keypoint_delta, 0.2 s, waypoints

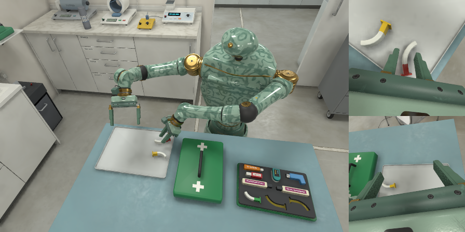R -254 690 640, 2 64 -77, -100 0 -3, 110. L -101 884 698, -58 79 -18, -30 0 95, 34. Base. Camera 931, -3 72 70, 100 4 0

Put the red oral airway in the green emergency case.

R500500500 L499514500498499503501499494 B500500500
